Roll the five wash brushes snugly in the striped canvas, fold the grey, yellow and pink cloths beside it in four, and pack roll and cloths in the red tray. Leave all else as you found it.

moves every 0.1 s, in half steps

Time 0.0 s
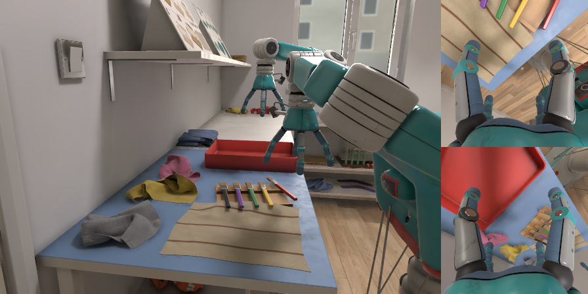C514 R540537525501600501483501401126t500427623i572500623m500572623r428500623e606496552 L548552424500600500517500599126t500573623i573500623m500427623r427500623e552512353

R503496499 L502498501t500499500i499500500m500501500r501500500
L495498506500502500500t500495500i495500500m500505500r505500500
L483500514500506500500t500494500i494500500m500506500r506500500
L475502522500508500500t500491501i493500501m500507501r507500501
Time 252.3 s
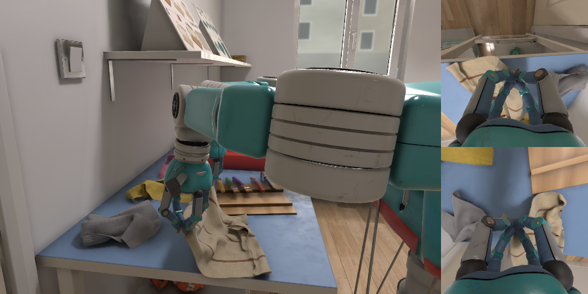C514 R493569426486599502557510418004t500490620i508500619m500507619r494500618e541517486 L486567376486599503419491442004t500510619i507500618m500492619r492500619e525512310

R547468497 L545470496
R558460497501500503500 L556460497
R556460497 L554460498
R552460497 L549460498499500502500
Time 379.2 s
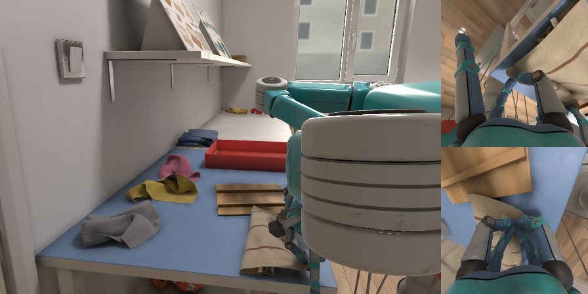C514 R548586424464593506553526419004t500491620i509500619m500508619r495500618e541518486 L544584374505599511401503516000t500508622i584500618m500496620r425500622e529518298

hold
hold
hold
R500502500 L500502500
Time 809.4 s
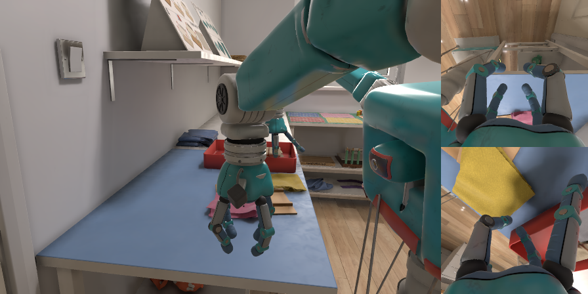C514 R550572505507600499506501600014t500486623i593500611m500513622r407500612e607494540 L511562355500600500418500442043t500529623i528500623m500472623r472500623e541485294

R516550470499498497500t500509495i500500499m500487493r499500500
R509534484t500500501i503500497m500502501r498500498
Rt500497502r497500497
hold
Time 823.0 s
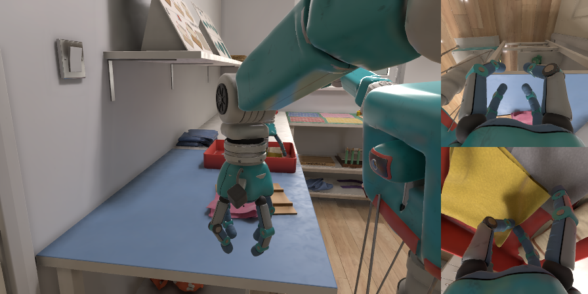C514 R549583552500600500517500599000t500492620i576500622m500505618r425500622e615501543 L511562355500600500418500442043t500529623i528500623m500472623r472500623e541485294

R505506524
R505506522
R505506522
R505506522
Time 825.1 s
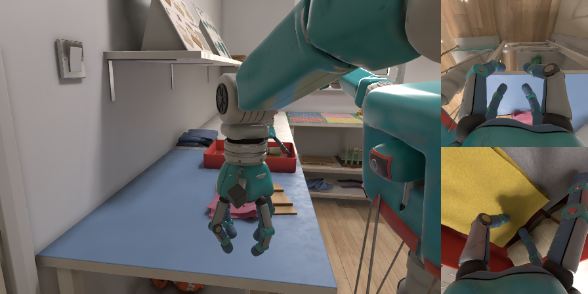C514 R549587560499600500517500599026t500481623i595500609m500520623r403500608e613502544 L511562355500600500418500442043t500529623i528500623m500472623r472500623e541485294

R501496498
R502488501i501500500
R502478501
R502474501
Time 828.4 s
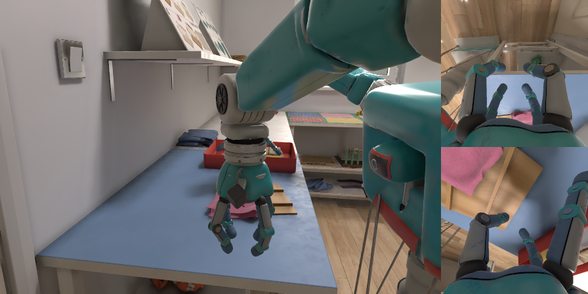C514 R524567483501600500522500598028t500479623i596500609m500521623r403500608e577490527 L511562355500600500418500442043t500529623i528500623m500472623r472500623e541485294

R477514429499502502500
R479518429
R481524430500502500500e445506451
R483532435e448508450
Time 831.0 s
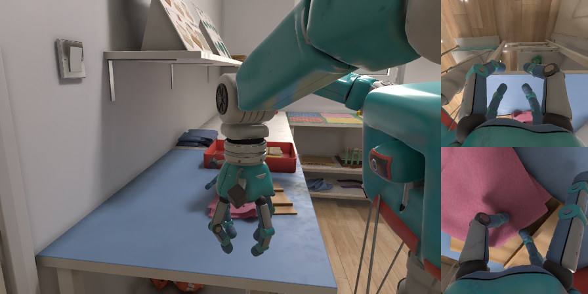C514 R516589459500600499524501597025t500480622i596500609m500518622r405500609e555499510 L511562355500600500418500442043t500529623i528500623m500472623r472500623e541485294

Rt500503499i499500500m500494498r501500501
Rt500510495i498500502m500485493r502500502
Rt500518490i496500503m500475484r504500503
Rt500517491i495500504m500477486r505500504
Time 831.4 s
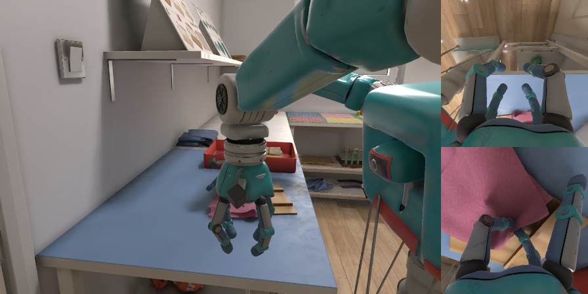C514 R516589459500600500524500597000t500491618i592500613m500505616r407500611e555499510 L511562355500600500418500442043t500529623i528500623m500472623r472500623e541485294

Ri494500504r505500504
Ri495500504r505500504
Rt500511494i494500504m500484490r506500504
Rt500512493i494500504m500484489r506500504
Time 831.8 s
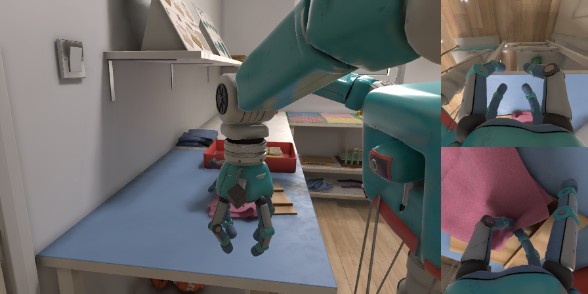C514 R516589459500600500524500597000t500491619i585500617m500504616r413500616e555499510 L511562355500600500418500442043t500529623i528500623m500472623r472500623e541485294

Rt500513493i497500502m500483489r506500504
Rt500514492i498500501r506500503
Ri499500501m500482488r506500503
Rt500515491m500481487r506500503
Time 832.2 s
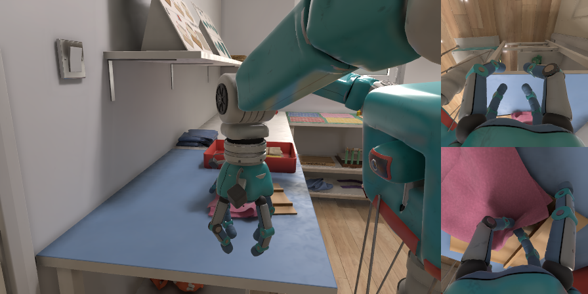C514 R516589459500600500524500597000t500491620i583500619m500504618r420500619e555499510 L511562355500600500418500442043t500529623i528500623m500472623r472500623e541485294

Rt500516490i499500501m500480486r505500503
Ri501500499m500480485
R503500499i502500499m500479484
hold
hold
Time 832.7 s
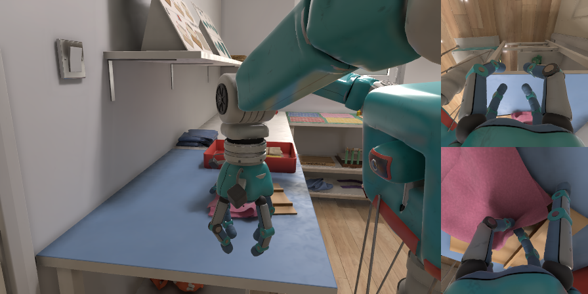C514 R517589459500600500524500597000t500491620i583500619m500505619r424500622e555499510 L511562355500600500418500442043t500529623i528500623m500472623r472500623e541485294

hold
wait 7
R502492501
R501486503
R500484504t500516489
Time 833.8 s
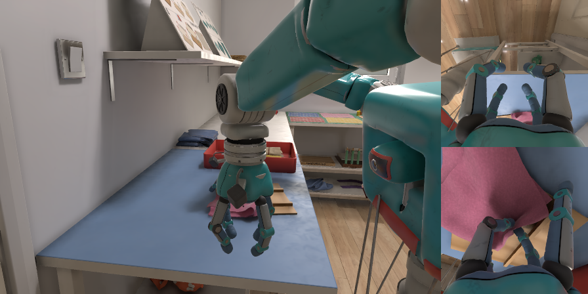C514 R517588459500600500524500597000t500491620i584500619m500505619r424500622e555499510 L511562355500600500418500442043t500529623i528500623m500472623r472500623e541485294

R501482503
R501482503
R501482503
R500482504
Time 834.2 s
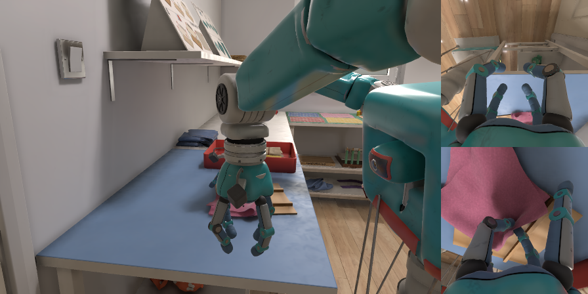C514 R516585460500600500524500597000t500491620i584500619m500505619r424500622e556497511 L511562355500600500418500442043t500529623i528500623m500472623r472500623e541485294

R501480503
R501480503
R503484503
R503490503
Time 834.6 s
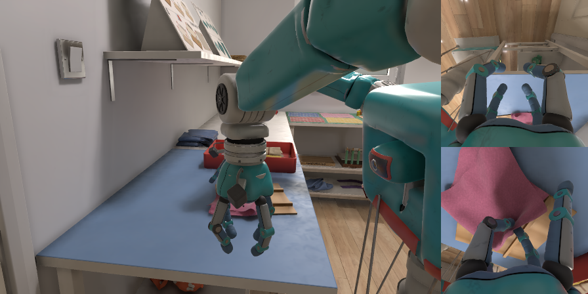C514 R516582460500600500524500597000t500491621i584500619m500505619r424500622e557496512 L511562355500600500418500442043t500529623i528500623m500472623r472500623e541485294

R502494501
hold
hold
R502496510502498501500
R504494521e508492506
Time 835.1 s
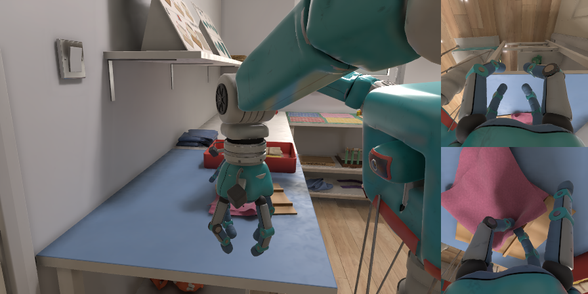C514 R516581461500600500524500597000t500491621i584500619m500505619r424500622e558495512 L511562355500600500418500442043t500529623i528500623m500472623r472500623e541485294

R504492526500498500500
R505492524500498500500
R503494523500498500500
R503494523
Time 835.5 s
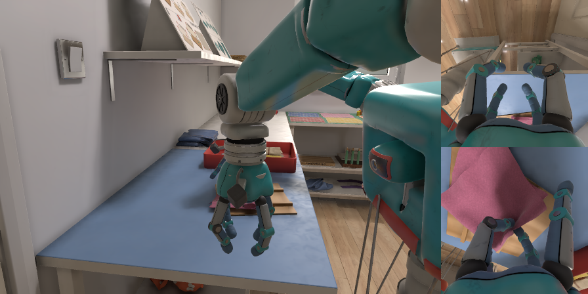C514 R517580466500600500522500597000t500491621i584500619m500505619r424500622e561494515 L511562355500600500418500442043t500529623i528500623m500472623r472500623e541485294

R503492523500498500500
R505492524
R502494525
R502494525500498500500
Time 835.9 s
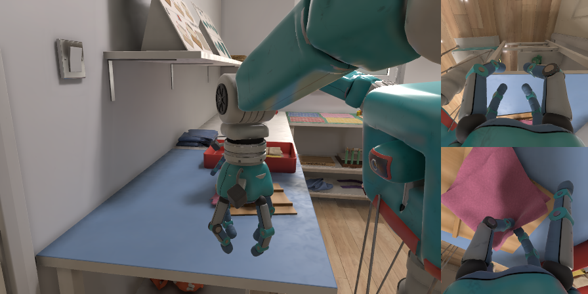C514 R517579472500600500521500598000t500491621i584500619m500505619r424500622e564494519 L511562355500600500418500442043t500529623i528500623m500472623r472500623e541485294

R500494524
R500494524502498501500
R501496522
R502496525500498500500
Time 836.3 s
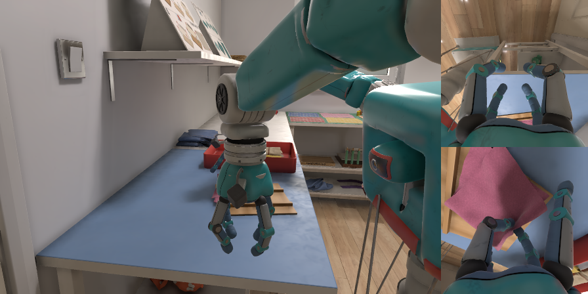C514 R517579477500600501520499598000t500491621i584500619m500505619r424500622e566495521 L511562355500600500418500442043t500529623i528500623m500472623r472500623e541485294

R502496525
R500496524500498500500
R498494523
R498494523
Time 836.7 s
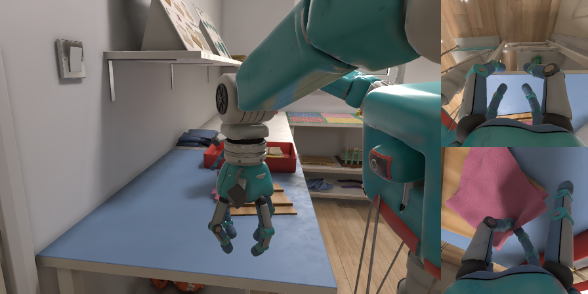C514 R517579482500600500519500598000t500491621i584500619m500505619r424500622e569495524 L511562355500600500418500442043t500529623i528500623m500472623r472500623e541485294

R500496524500498500500
R500496524
R498496523500498500500
R498496523
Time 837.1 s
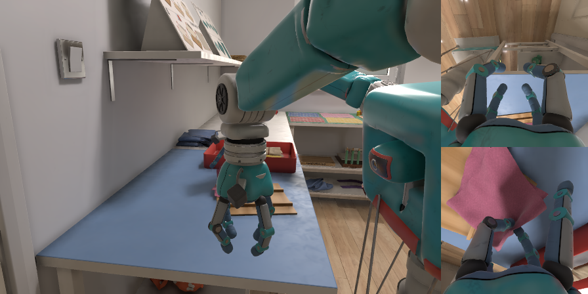C514 R516578487500600500518500598000t500491621i584500619m500505619r424500622e571496526 L511562355500600500418500442043t500529623i528500623m500472623r472500623e541485294

R499498526
R499496526500498500500e509494504
R498496523e507496503
R498496523
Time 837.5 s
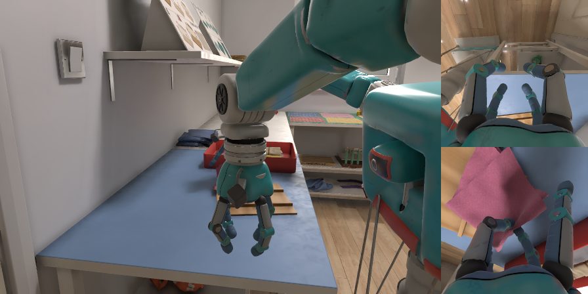C514 R515578492500600500517500599000t500491621i584500619m500505619r424500622e573496527 L511562355500600500418500442043t500529623i528500623m500472623r472500623e541485294

R500496524
R500496524
R498496523
R500496524
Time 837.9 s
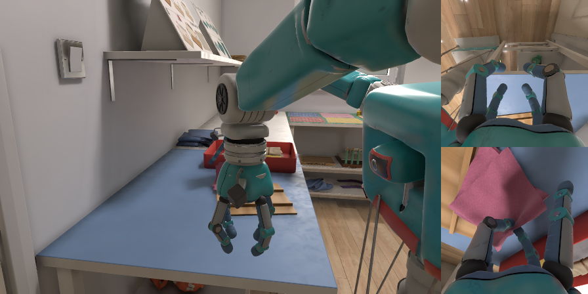C514 R515578498500600500517500599000t500491621i584500618m500505619r424500622e575497529 L511562355500600500418500442043t500529623i528500623m500472623r472500623e541485294

R500496524
R500496524
R500494524
R500494524
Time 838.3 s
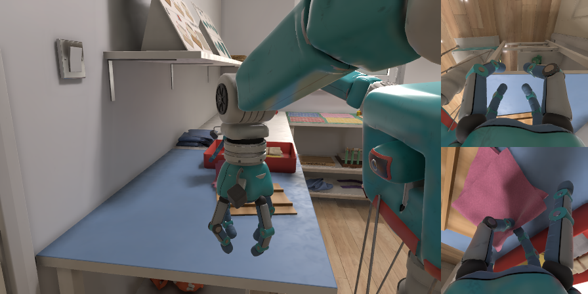C514 R515578503500600500517500599000t500491621i584500619m500505619r424500622e577497530 L511562355500600500418500442043t500529623i528500623m500472623r472500623e541485294

R500494524
R500496524
R502496525
R503494523
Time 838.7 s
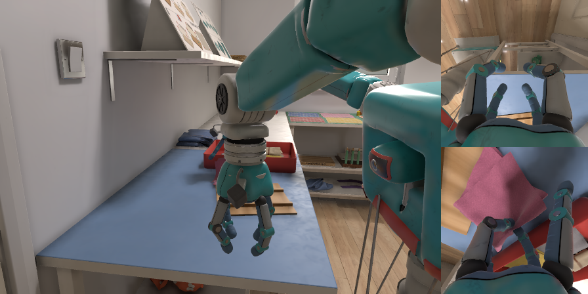C514 R514577508500600500517500599000t500491621i584500618m500505619r424500622e579498532 L511562355500600500418500442043t500529623i528500623m500472623r472500623e541485294

R503494523
R501494522
R502496516
hold
